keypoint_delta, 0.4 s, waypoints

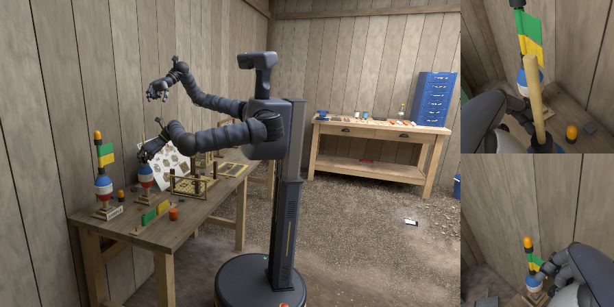R -341 133 1285, 4 77 -64, -100 0 -5, 33, tips 15 14 124, 15 79 125, 7 44 74, -10 40 66, -21 39 60. L -422 432 1310, -41 86 29, 58 0 82, 39, tips 15 -20 124, 24 -73 126, 7 -74 125, -10 -40 66, -22 -39 59. Base. Camera 1428, 1 29 96, 100 -2 0

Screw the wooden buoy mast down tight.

R500500500t499501500i500500500m500500500r500500500l500500500 L498500500496501489508500507t500495500i500506499m500506500r500500500l500500500 B500500500
